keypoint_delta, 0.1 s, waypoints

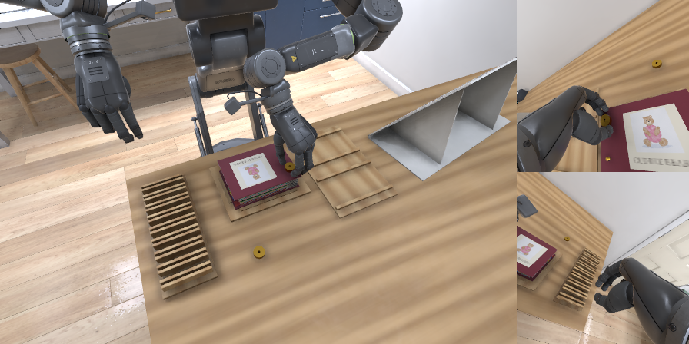R -242 359 386, 0 100 0, 32 0 -95, 10, tips 15 34 124, 24 59 125, 7 59 125, -10 40 66, -22 39 60. L 72 494 408, 1 100 -2, -68 2 74, 27, tips 15 -26 124, 24 -68 125, 6 -68 125, -10 -40 66, -21 -39 60. Base. Camera 556, 0 79 62, 100 0 0

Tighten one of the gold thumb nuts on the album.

R501499501502501495499501503t501500500m500501500r500500500l500499499 L500501501505500498499500505t500499499i501501500m500500500r500500499l500500500 B501500500
